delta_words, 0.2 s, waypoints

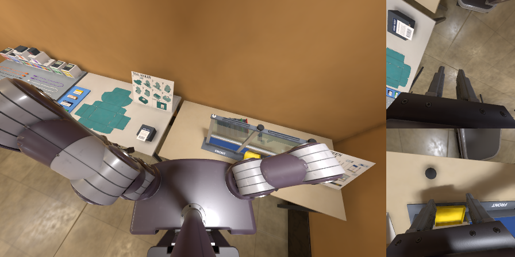R 477 950 143, -17 98 11, -98 -18 5, 66. L -383 648 166, -22 98 3, 1 4 -100, 28. Base. Head 0 62. Camera 1831, 0 88 47, 100 0 0

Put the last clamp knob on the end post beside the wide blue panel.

R right 9 down 16 near 14 ccw 9 tipright 3 L right 0 B500500500 E501500
